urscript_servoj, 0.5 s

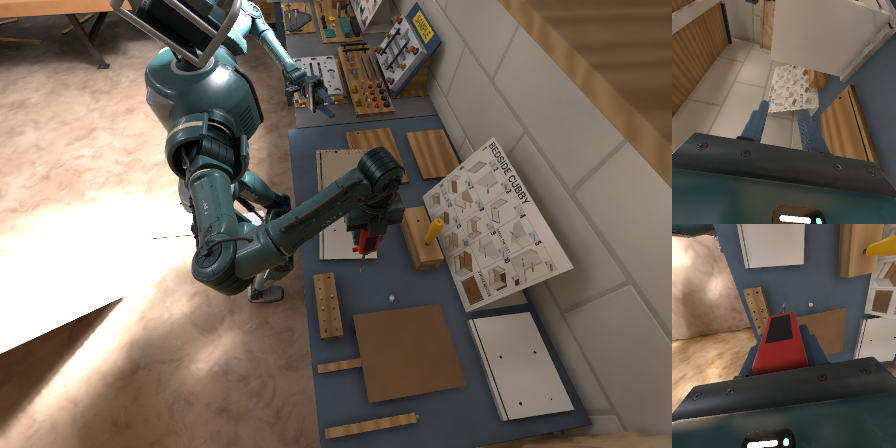R joints 134 79 -113 99 100 -109 -72, 386 -453 1122, -1 -2 -100, 100 4 -1, 42. L joints 64 76 -98 131 -124 -20 96, 385 109 1029, 46 -89 0, 1 0 -100, 42. Torso joints 408. Base. Camera 261 -775 1712, 9 53 -85, 99 -15 1
servoj([2.3311, 1.3733, -1.9645, 1.7276, 1.7535, -1.9083, -1.2621]) # right
rq_move(158) # right
servoj([1.1184, 1.3347, -1.7067, 2.2899, -2.1622, -0.3554, 1.6670]) # left
rq_move(158) # left
set_torso([0.408])
set_base([0.000, 0.000, 0.0000])

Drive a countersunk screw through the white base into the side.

servoj([2.3339, 1.3751, -1.9623, 1.7301, 1.7539, -1.9109, -1.2605]) # right
rq_move(208) # right
servoj([1.1168, 1.3369, -1.7063, 2.2919, -2.1602, -0.3564, 1.6635]) # left
set_base([-0.003, 0.000, -0.0001])
